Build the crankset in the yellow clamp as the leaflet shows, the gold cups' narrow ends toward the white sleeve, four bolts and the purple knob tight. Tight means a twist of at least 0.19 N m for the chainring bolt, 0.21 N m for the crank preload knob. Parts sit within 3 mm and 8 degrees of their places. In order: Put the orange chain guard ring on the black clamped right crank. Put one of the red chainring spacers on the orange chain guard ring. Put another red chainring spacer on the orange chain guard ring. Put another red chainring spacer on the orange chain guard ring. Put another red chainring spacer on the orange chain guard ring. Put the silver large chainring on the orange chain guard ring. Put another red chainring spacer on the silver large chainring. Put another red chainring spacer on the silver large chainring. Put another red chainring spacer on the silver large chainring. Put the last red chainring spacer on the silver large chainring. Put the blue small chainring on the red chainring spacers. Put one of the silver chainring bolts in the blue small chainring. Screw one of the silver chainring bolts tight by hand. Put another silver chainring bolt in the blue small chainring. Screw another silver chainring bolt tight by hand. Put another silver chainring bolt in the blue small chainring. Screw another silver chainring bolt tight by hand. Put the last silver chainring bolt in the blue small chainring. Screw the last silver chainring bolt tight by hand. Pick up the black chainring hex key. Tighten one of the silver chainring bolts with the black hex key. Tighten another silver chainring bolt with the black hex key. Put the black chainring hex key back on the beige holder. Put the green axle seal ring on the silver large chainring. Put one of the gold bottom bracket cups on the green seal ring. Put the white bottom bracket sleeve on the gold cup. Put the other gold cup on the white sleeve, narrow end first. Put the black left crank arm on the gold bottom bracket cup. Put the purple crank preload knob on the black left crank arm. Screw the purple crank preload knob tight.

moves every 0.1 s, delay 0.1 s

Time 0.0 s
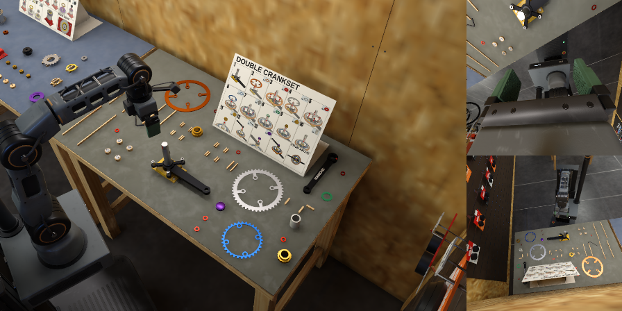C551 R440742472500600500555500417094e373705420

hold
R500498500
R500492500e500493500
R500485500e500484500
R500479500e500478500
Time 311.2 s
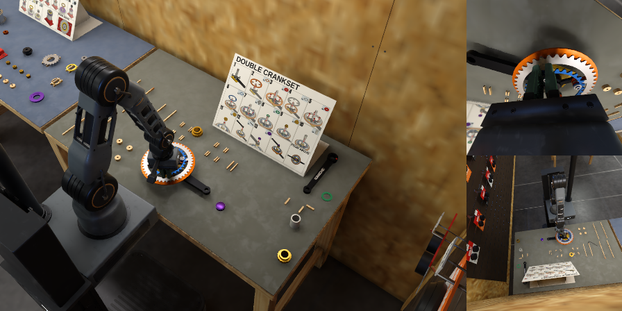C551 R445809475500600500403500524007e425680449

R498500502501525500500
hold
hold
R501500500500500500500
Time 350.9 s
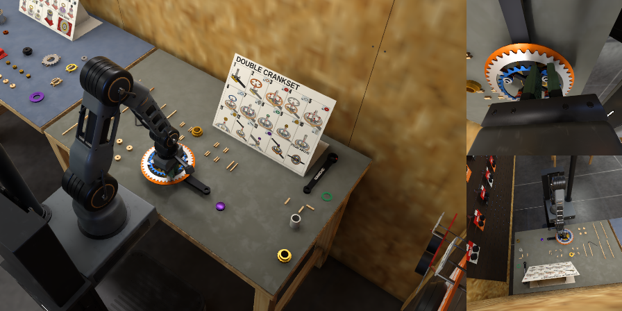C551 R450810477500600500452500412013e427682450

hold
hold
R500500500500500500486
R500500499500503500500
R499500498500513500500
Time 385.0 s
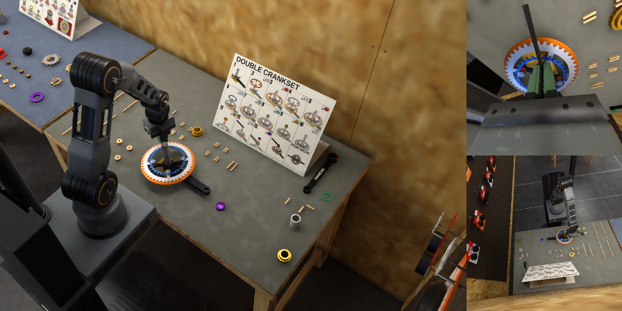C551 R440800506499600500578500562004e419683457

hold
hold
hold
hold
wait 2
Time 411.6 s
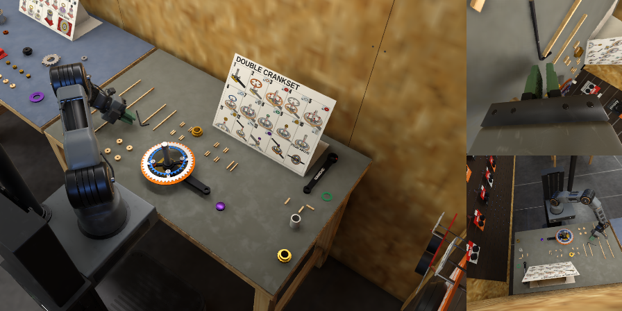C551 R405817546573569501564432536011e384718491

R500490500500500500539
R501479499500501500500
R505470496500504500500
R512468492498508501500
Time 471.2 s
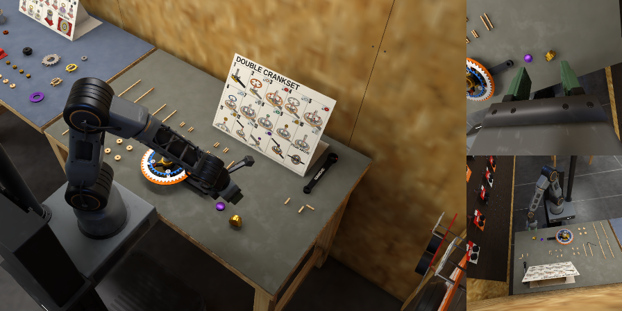C551 R503780436530590531570501429054e427677423

R507523503511469492500
R506537502510472493500
R505550501508479496500
R502554501505488498500
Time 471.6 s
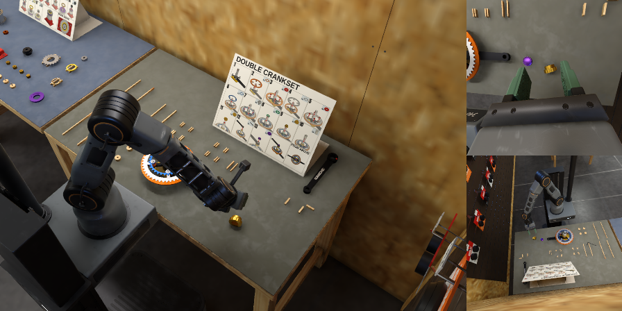C551 R505790437523582553592500460054e441682419

R500551500502495499500
R500541500
R500529500
R500517500
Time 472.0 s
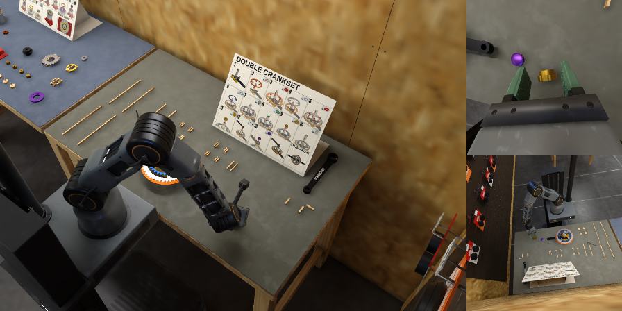C551 R506810437518579559595501470054e458695415

hold
hold
hold
hold
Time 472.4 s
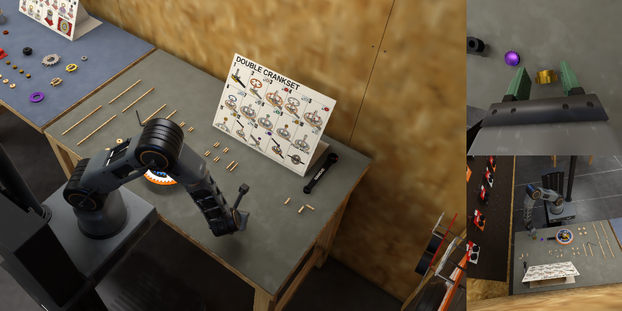C551 R506815437518579558595500470054e461698414

hold
R500501500
R499503500500500499500
R499505500
R499506500
R500505500
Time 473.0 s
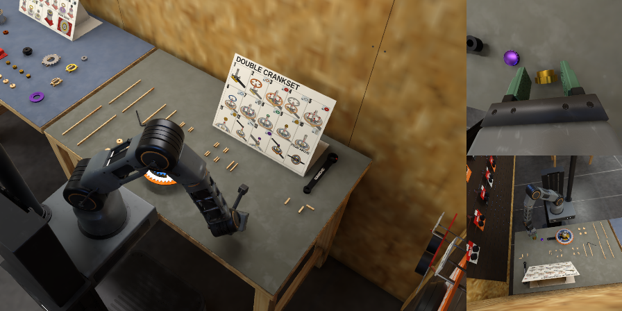C551 R506816437519579558595500470054e462699414

R500505500
R500504500
R500504500
R500505500
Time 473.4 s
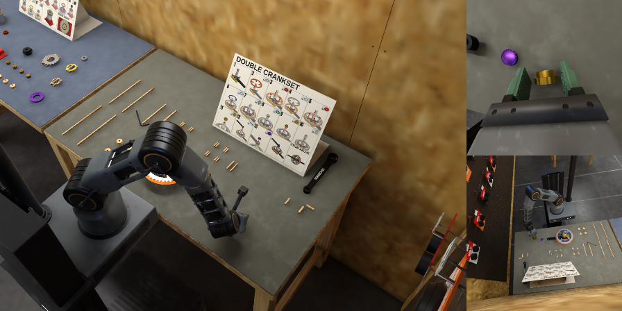C551 R505818437519579558595500470054e463700414

R500505500
R500505500
hold
hold
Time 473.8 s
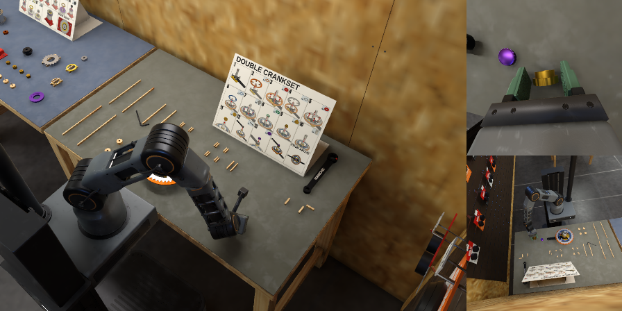C551 R505820437519579558595500470054e464702414

hold
R500500500500500500480
hold
hold
hold
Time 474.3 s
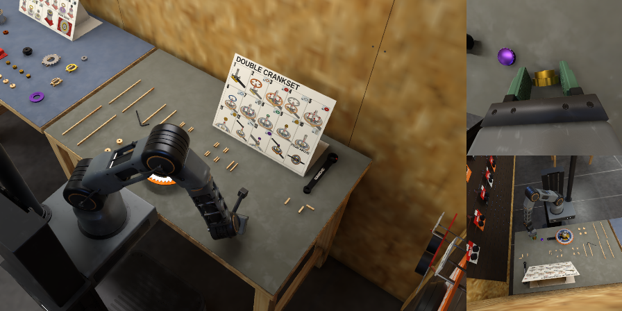C551 R505820437519579558595500470042e464702414

hold
hold
hold
R500500500500500500493
R500500500500500500504
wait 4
R500489500
R499478501
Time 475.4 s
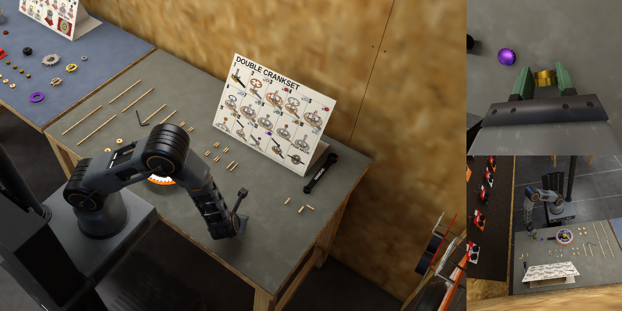C551 R505820437518579558595500470040e464702414

R494466505497500501500
R488461511492501503500
R480463518485503506500
R472469525481505507500
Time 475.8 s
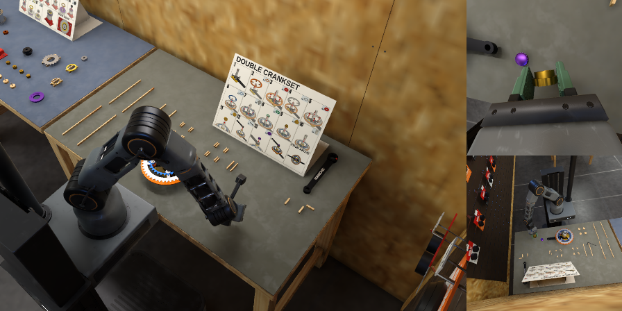C551 R501804441516586549595500468040e449688420

R471477526480505508500
R473483525481504508500
R474487523482504508500
R473487524481505508500
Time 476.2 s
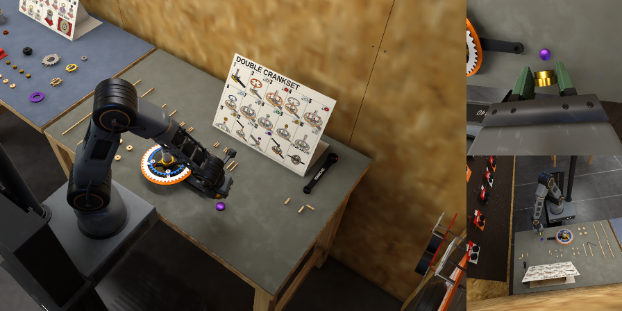C551 R489796452509597522593500462040e434679430

R472487525480505509500
R470487527479506510500
R466486530477507512500
R463483533475507513500
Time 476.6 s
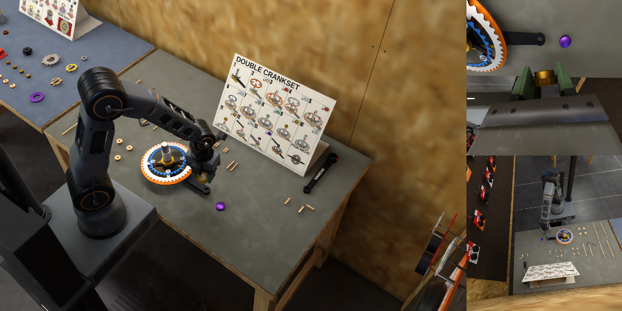C551 R476790463496600492589500455040e428678437

R461482534474507514500
R460482535474507515500
R460482535475507516500
R460483536476507517500
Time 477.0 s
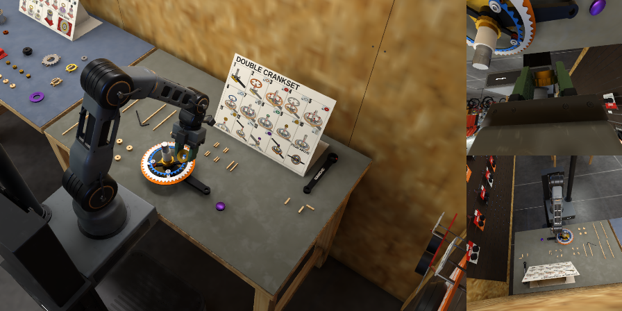C551 R462783476478589461585498448040e428681447

R462487534478507517500
R467495530481506515500
R476506522486505512500
R485514514491504508500
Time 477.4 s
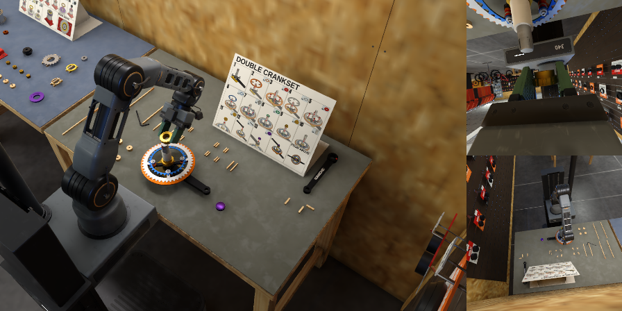C551 R447779489458568440581498442040e431689463

R493518507496502505500
R498516502
R500509500
hold
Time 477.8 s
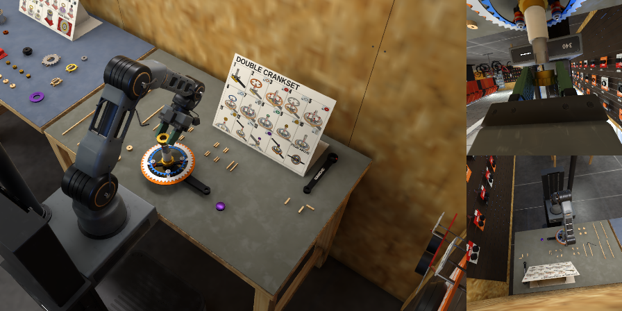C551 R444786492453561437580500440040e434696470

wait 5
R500501500
R500503501
R500505502
R500505502
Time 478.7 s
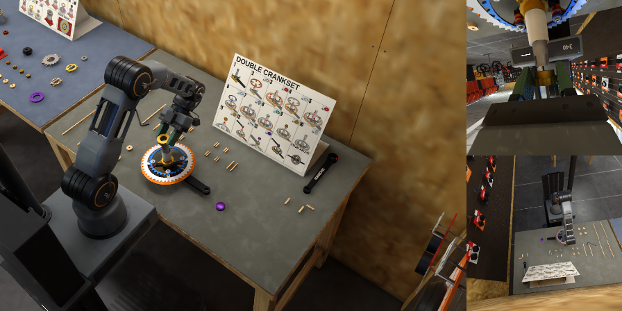C551 R444787492453561437580500440040e435697471

R500506501
R500506500
R500505500
R500503500
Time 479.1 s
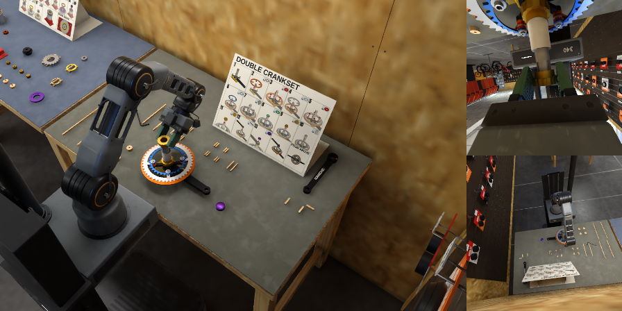C551 R444789492453561437580500440040e435698472

hold
hold
hold
R501505501500500500490
R501510501
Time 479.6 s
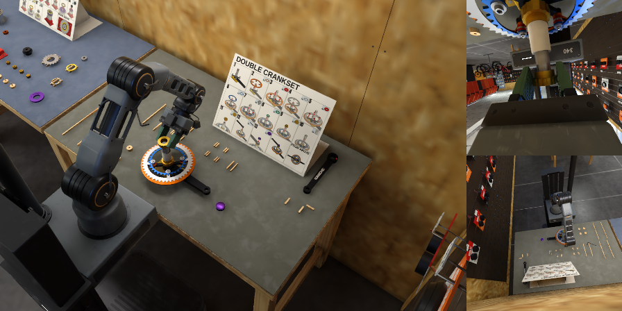C551 R444790492453561437580500440040e435699472

R500514501
R500514501
R501512501
R501508501
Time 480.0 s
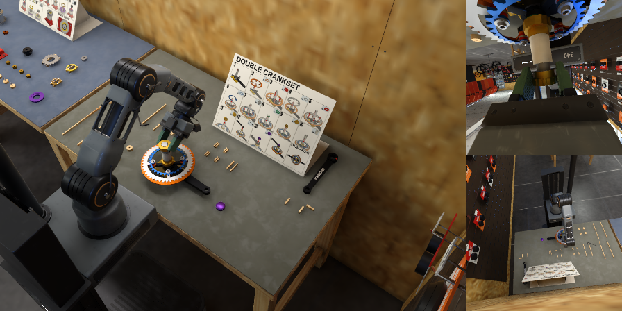C551 R444795492453561437580500440040e437702475

R500504501
R500502501
hold
hold
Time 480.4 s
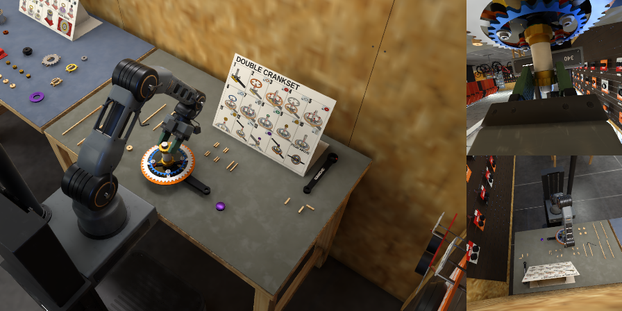C551 R444797492453561437580500440040e437703475

R500500501500500500511
hold
hold
hold
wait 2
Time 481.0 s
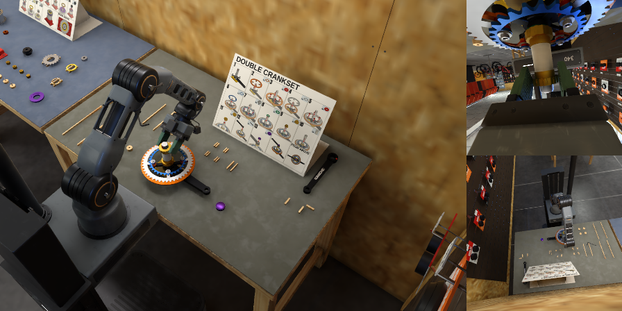C551 R444797492453561437580500440049e437703475

hold
hold
R505491505500500500479
R510483511500501500500
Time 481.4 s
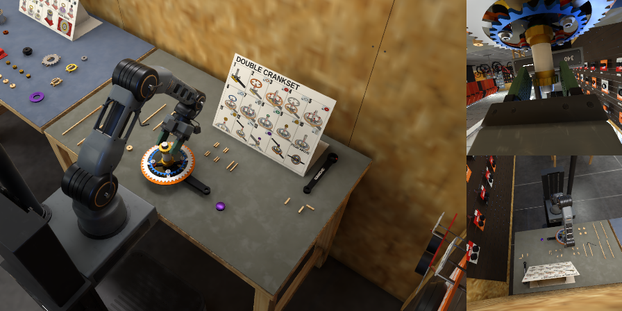C551 R444797492453561437580500440051e437703475

R518477516501504499500
R525475517501509499500
R535480513501519499500
R543489507501527499500
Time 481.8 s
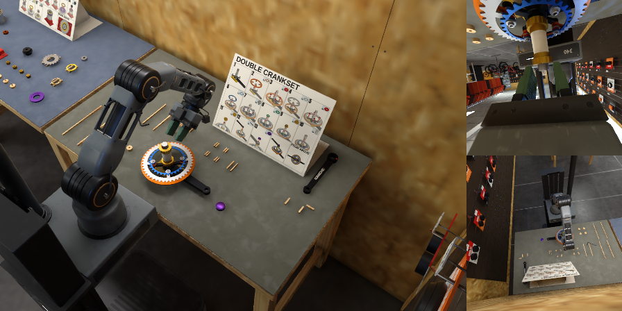C551 R453787499448563442574500433030e439702474

R547498501502533498500
R547504498502535497500
R546508495502536497500
R546511494501536497500
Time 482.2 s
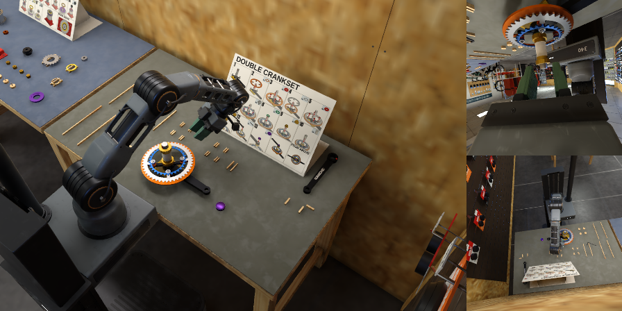C551 R472787500429566474534500406030e452707467

R547512493501537497500
R547512493500537497500
R548512492500536497500
R548512492500536496500
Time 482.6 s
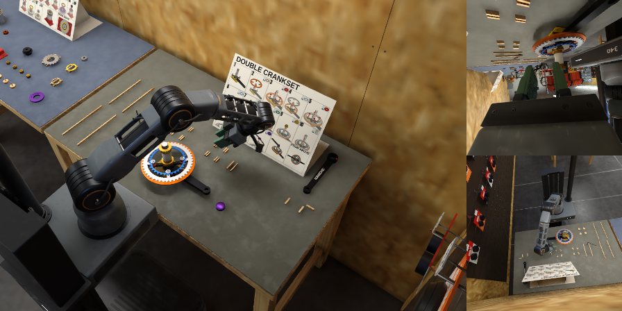C551 R492791497428569513482500402030e463712457

R549513492499537496500
R549512492498537497500
R550512492498537497500
R551512492498537497500
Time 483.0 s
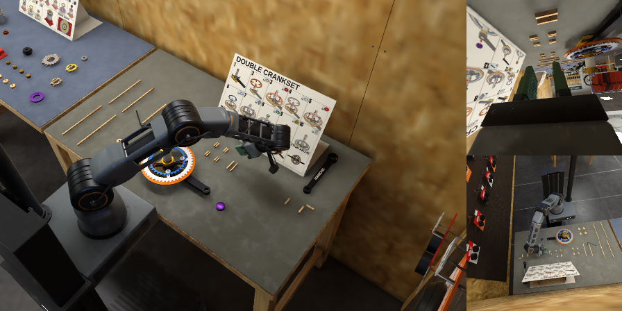C551 R513796493447572545435499424030e470716448

R551512491498537497500
R551513490497536498500
R551512489497536498500
R551512489497537498500
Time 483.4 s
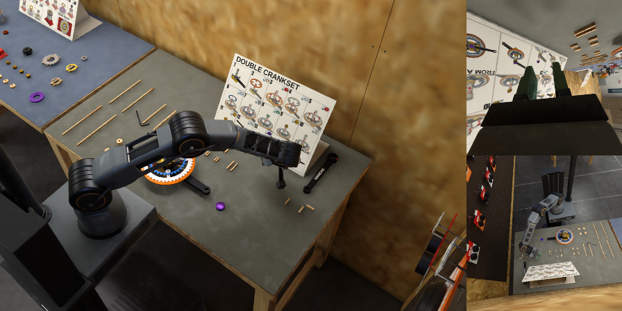C551 R535801489478575562405499467030e474719442

R552512489497537499500
R551512488496537500500
R551512487496537500500
R549512487497536500500
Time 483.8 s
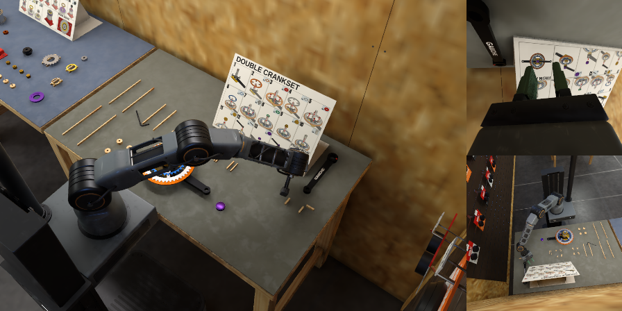C551 R559807483516579559404499526030e477727439

R543514489497531500500
R534515491498525500500
R520516496498516500500
R509515499
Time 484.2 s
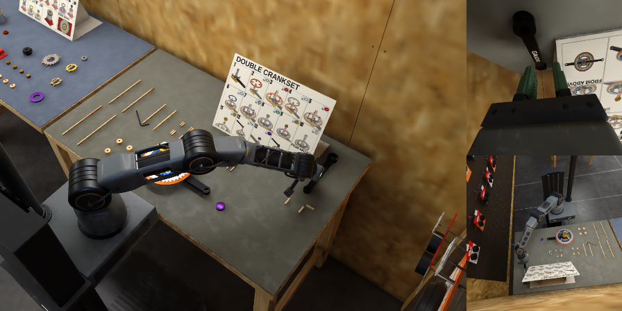C551 R573812479533581549418499558030e480735439

R503510501500502499500
hold
hold
hold
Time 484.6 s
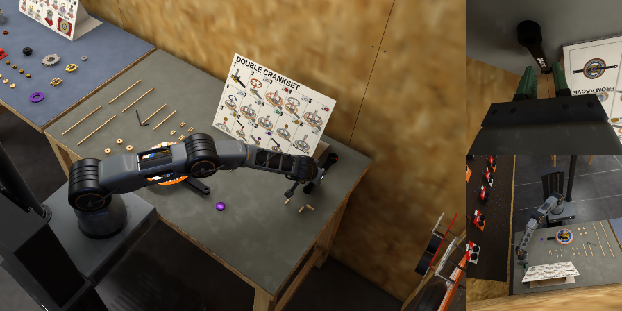C551 R574815479536580547420500560030e480739440

hold
R500501500
R500503499
R501505498499501500500
R502505497
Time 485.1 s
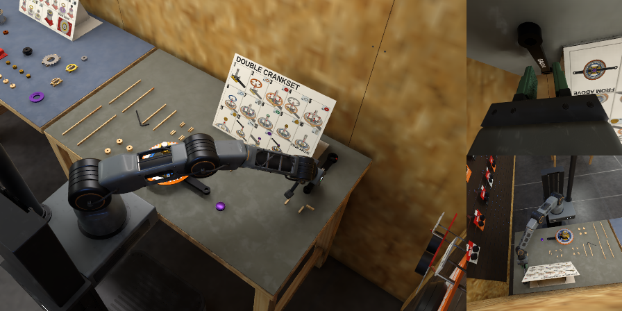C551 R574816479536581547421500561030e481740440

R501505497
R501506497
R501505498
R500505500
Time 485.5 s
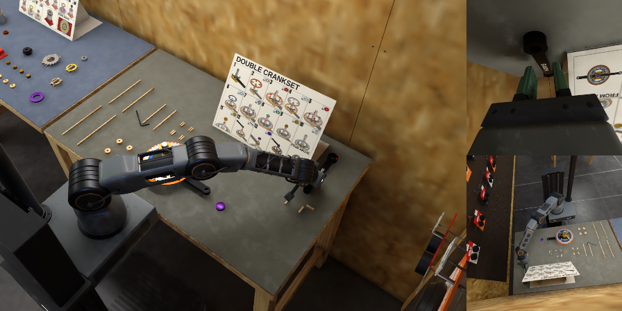C551 R575819478536581546421500561030e481742440

R500505500
R500505500
R500505500500501501500
R500505500
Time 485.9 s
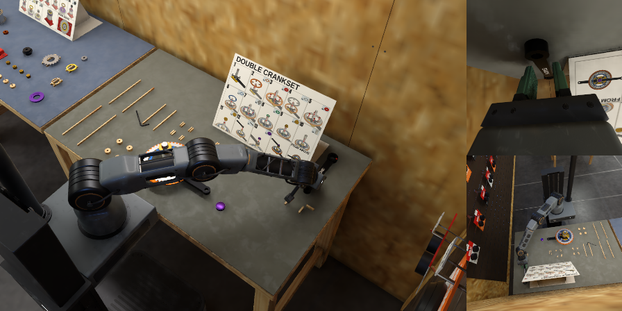C551 R575821478536581546421500561030e481743440

R500505501500500500500
R500505500
R500505500
R500505500
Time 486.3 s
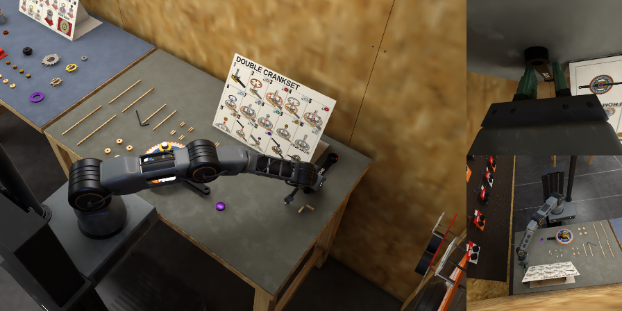C551 R575823478536581546421500561030e481746440

hold
R500500500
hold
hold
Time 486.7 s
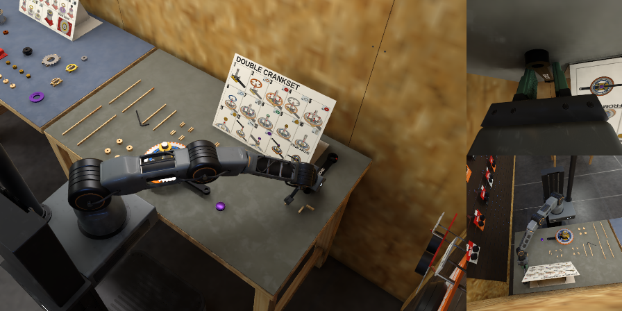C551 R575823478536581546421500561030e481746440

hold
hold
hold
R500500500500500500470
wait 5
